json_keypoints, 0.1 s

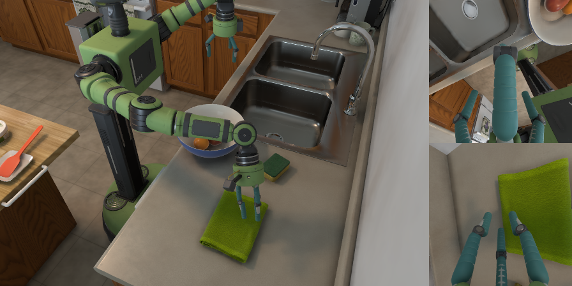R 703 -380 83, 33 -47 -82, -91 -38 -16, 37. L 401 134 238, 0 0 -100, 0 -100 0, 102. Camera 819 -899 873, -29 65 -70, 92 40 -1
{"right": {"points": [663.1, -322.8, 180.4, 729.1, -368.8, 86.9, 677.1, -390.2, 78.1]}, "left": {"points": [400.7, 134.4, 358.1, 401.0, 73.2, 238.2, 400.7, 195.2, 238.1]}}

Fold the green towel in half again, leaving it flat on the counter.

{"right": {"points": [671.8, -326.5, 162.6, 744.8, -376.9, 75.6, 686.5, -399.8, 63.4]}, "left": {"points": [400.9, 134.1, 358.1, 401.0, 73.0, 238.1, 400.8, 195.0, 238.1]}}
